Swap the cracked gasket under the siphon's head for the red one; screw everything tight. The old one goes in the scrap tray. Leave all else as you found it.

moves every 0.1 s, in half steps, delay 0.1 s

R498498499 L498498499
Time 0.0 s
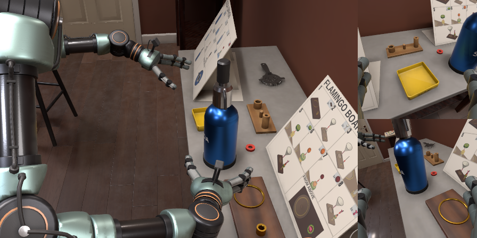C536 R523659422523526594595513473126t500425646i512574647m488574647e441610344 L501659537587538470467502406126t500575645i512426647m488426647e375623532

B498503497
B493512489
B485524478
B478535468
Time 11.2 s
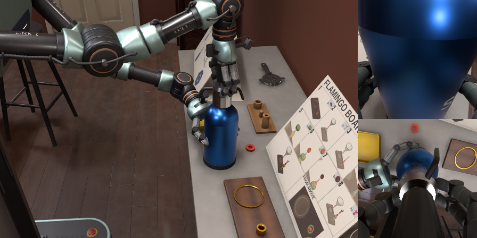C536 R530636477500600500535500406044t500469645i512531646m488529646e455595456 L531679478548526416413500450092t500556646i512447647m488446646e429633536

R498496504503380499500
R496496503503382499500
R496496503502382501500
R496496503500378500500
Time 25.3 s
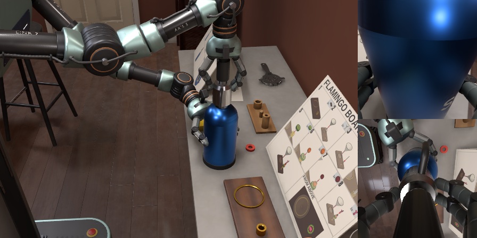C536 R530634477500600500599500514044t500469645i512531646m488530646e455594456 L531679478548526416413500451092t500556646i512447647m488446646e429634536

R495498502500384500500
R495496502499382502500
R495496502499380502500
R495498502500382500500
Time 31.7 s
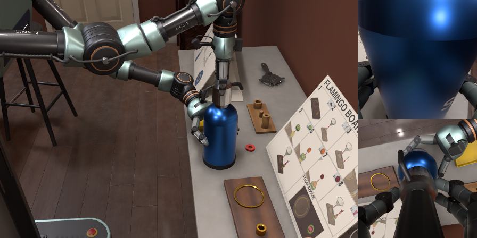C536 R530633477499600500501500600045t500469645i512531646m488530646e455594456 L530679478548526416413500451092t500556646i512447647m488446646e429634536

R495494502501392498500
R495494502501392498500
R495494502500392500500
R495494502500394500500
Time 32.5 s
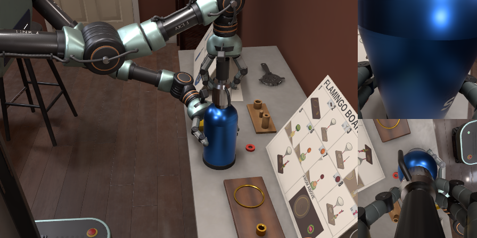C536 R531633478500600500400500509045t500469645i512531646m488531646e455594456 L530679478547526416413500451092t500556646i512447647m488446646e429634536

R493484501
hold
R494494499500500500500
hold
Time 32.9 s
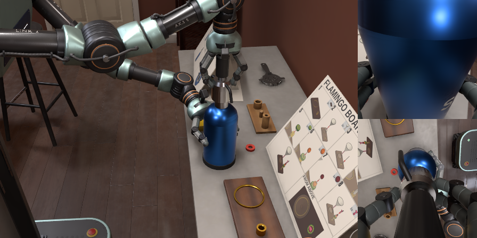C536 R530631478500600500400500503045t500469645i512531646m488531646e456593456 L530679478547526416413500451092t500556646i512447647m488446646e429634536

Lt500476500i500521500m500521500
R496484498 Lt500490501i500509501m500509501
R496468500 Lt500501500i500499500m500499500
R494458499 Lt500502500i500498500m500498500
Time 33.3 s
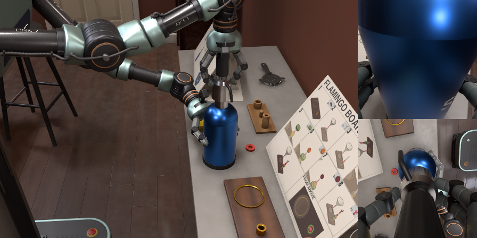C536 R531630478500600500400500502045t500469645i512531646m488531646e456592456 L530679478548526416413500451093t500557646i512447647m488446647e429634536

R494454499 Lt500503500i500497500m500497500
R501456489502504496500 Lt500503500i500497500m500497500
R511464479503508495500 L495498502t500508500i500491500m500492500
R520476465503512495500 L488494514t500506500
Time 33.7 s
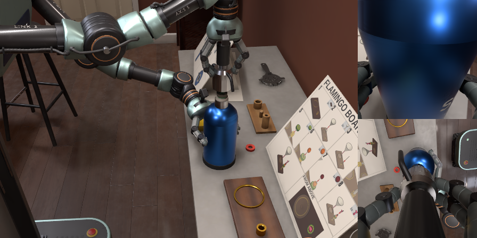C536 R531621477501600500400501504045t500469645i512531646m488531646e457588456 L530679478548526416413500451101t500561646i512443647m488442647e429634536

R526482457502516492500 L478488534t500503500
R525486455503518490500 L467484551502498501500
R524486456504518488500 L464480558503498504500t500495500i500502500m500502500
R524486454504518488500 L470476563511492514500t500485500i500511500m500511500
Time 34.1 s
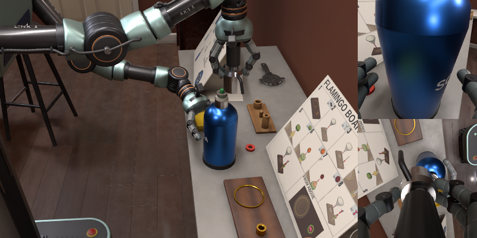C536 R537619469507600502401506515045t500469645i512531646m488531646e459586451 L526677485548527417413500450112t500565646i512436647m488436647e422639538

R524486452503516490500 L484472566521482529500t500488500i500511500m500512500
R522488457502514492500 L499468564528476537500t500492500i500511500m500512500
R516488463502514492500 L511460562530474542500t500497500i500511500m500512500
R507492477 L517450556532474543500t500497500i500511500m500512500
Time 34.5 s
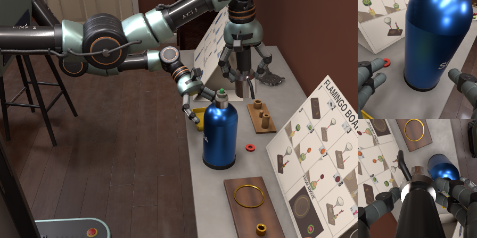C536 R543617460513599503404512526045t500469645i512531646m488531646e460585446 L524672499550549429421491439087t500552646i512448647m488449647e414643541

R501494489 L518442548531474545500t500495500i500511500m500512500
L518438536529476544500t500493500i500512500m500512500
L519428530532476543500t500491500i500512500m500512500
R495496502 L515424519534476544500t500491500i500506500m500505500
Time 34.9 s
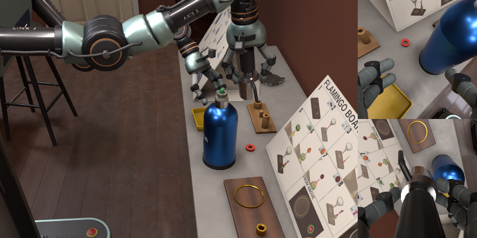C536 R544616457515599503405513529045t500469645i512531646m488531646e461585444 L527663508543573447435484425070t500548646i512460647m488462647e424638539

L512422511532476543500t500491500i500505500m500505500
L513416502533476541500t500489500i500504500
L511414496535476542500t500496499i500506499m500506499
L506416492533476537500t500498500i500502500m500501500
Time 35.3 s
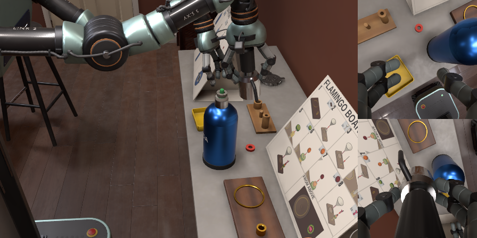C536 R544616458515599503405513529045t500469645i512531646m488531646e461585444 L531646512521595475457487411048t500535646i512469647m488470647e441621533

L504420488529476531500t500496499i500503499m500502499
L500432487524478523500t500488498i500508499m500507499
L496446489519484516500t500497500i500502500m500501500
L495466493511490510500t500501501i500497501m500497501
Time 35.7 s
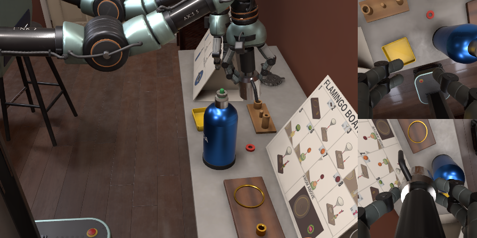C536 R544616458515599503405513529045t500469645i512531646m488531646e461585444 L532631510503600496474497403036t500527644i512475646m488475646e453596528

L495484497
hold
hold
hold
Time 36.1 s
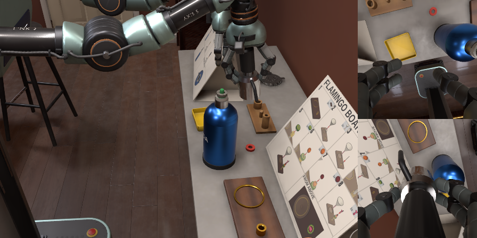C536 R544616458515599503405513529045t500469645i512531646m488531646e461585444 L532628509500600500477500403043t500530646i512471647m488471647e456587527

hold
hold
L492500503
hold
hold
